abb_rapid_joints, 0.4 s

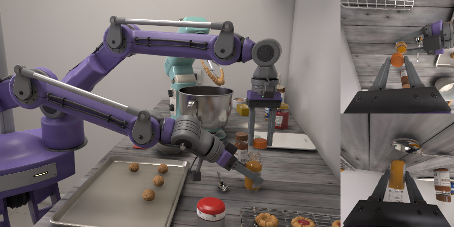R joints -45 71 104 29 39 -41, 560 520 37, 29 76 -58, -93 36 0, 42. L joints 33 48 89 3 86 109, 554 543 130, 0 0 -100, -61 -79 0, 38. Torso joints 320. Camera 1082 -109 421, -80 54 -26, 56 83 0
T_ROB_R: MoveAbsJ [-44.8,70.7,104.3,28.8,38.6,-41.1], vmax, fine, tool0;
T_ROB_R: g_MoveTo 41.5;
T_ROB_L: MoveAbsJ [33.0,48.4,88.8,2.8,85.6,109.4], vmax, fine, tool0;
T_ROB_L: g_MoveTo 38.1;
Set_torso [320.1];

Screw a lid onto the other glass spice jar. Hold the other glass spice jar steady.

T_ROB_R: g_MoveTo 31.8;
T_ROB_L: MoveAbsJ [30.8,46.7,91.3,2.6,85.6,130.3], vmax, fine, tool0;
T_ROB_L: g_MoveTo 0.0;
